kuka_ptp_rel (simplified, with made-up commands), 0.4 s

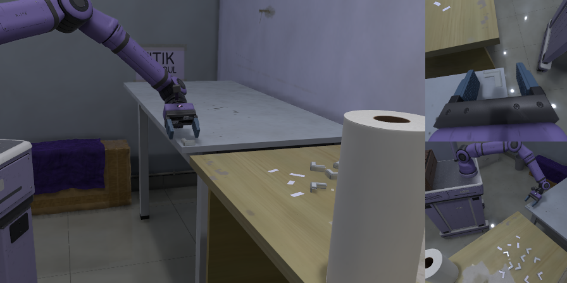R joints 21 73 -27 67 -22 74 -50, 718 -577 891, -75 -36 -56, -43 90 0, 72. Camera -603 -818 1243, 96 11 -27, 12 -99 3

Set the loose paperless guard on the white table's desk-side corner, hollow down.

PTP_REL {A1 -0.65, A2 -5.30, A3 -0.73, A4 2.51, A5 -1.06, A6 1.82, A7 -2.11}
